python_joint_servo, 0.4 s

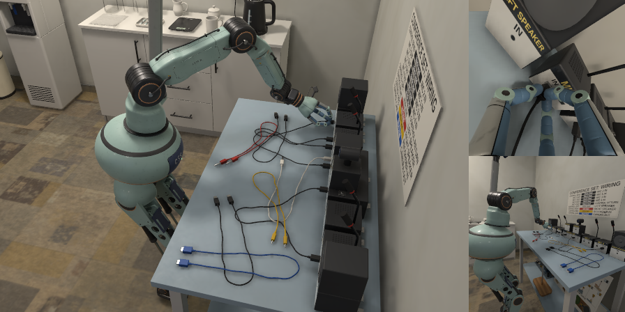R joints -39 60 85 56 -42 34, 623 372 51, 87 4 -50, 25 -90 36, 6, tips 0 -16 144, 3 2 140, -12 7 144. Torso joints 286. Base. Camera 596 -1158 1027, -20 76 -62, 97 25 0
arm.servo_j([-0.683, 1.039, 1.481, 0.970, -0.734, 0.589])
arm.gripper.move(0.006)
arm.move_thumb(0.000, -0.016, 0.144)
arm.move_index(0.003, 0.002, 0.140)
arm.move_middle(-0.012, 0.007, 0.144)
torso.move(0.286)
base.move(0.000, 0.000, 0.000)

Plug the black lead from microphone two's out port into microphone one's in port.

arm.servo_j([-0.670, 1.062, 1.430, 0.985, -0.714, 0.567])
arm.gripper.move(0.011)
arm.move_thumb(0.000, 0.007, 0.130)
arm.move_index(-0.011, -0.006, 0.129)
arm.move_middle(0.015, -0.015, 0.119)
base.move(0.000, 0.000, 0.001)
